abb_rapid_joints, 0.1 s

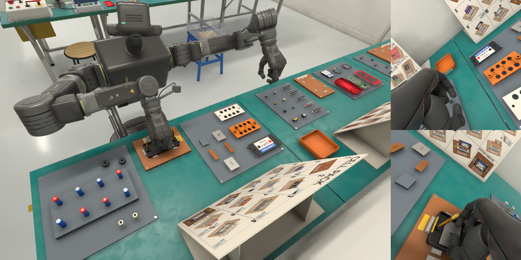R joints 130 28 -91 121 71 -92 99, 509 -44 12, 1 2 -100, 100 -9 1, 6, tips 17 33 107, 18 62 108, 7 44 71, -10 40 63, -22 39 59. L joints 139 78 -76 105 89 -94 27, 503 409 147, 0 0 -100, -100 0 0, 4, tips 18 -33 107, 18 -61 108, 6 -43 75, -10 -40 66, -21 -39 60. Torso joints 72. Base. Camera 960 -217 639, -55 37 -75, 50 86 5
T_ROB_R: MoveAbsJ [130.4,27.9,-91.3,121.5,70.8,-92.1,98.7], vmax, fine, tool0;
T_ROB_R: g_MoveTo 5.5;
T_ROB_R: Set_thumb [17.2,32.5,106.8];
T_ROB_R: Set_index [18.0,61.8,108.0];
T_ROB_R: Set_middle [6.7,44.3,71.1];
T_ROB_R: Set_ring [-10.1,39.6,62.8];
T_ROB_R: Set_little [-21.5,39.1,58.5];
T_ROB_L: MoveAbsJ [138.5,78.1,-76.4,105.1,89.0,-94.3,26.6], vmax, fine, tool0;
T_ROB_L: g_MoveTo 4.4;
T_ROB_L: Set_thumb [17.7,-33.1,106.6];
T_ROB_L: Set_index [17.9,-61.5,107.6];
T_ROB_L: Set_middle [6.1,-43.5,74.6];
T_ROB_L: Set_ring [-9.9,-40.0,66.5];
T_ROB_L: Set_little [-21.5,-38.9,59.7];
Set_torso [72.0];
Set_base [0.0,0.0,0.0];

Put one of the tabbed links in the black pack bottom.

T_ROB_R: MoveAbsJ [130.9,27.9,-90.8,121.1,71.5,-92.3,98.2], vmax, fine, tool0;
T_ROB_R: Set_thumb [17.2,32.4,106.8];
T_ROB_R: Set_index [17.9,60.8,108.0];
T_ROB_R: Set_middle [6.2,44.4,72.7];
T_ROB_R: Set_ring [-10.1,39.3,64.9];
T_ROB_R: Set_little [-21.4,39.3,59.1];
T_ROB_L: g_MoveTo 4.8;
T_ROB_L: Set_thumb [17.6,-33.0,106.6];
T_ROB_L: Set_index [18.1,-61.8,107.6];
T_ROB_L: Set_middle [6.0,-43.8,74.7];
T_ROB_L: Set_ring [-10.7,-40.2,66.2];
T_ROB_L: Set_little [-21.1,-39.2,59.1];
Set_base [0.1,-0.1,0.0];
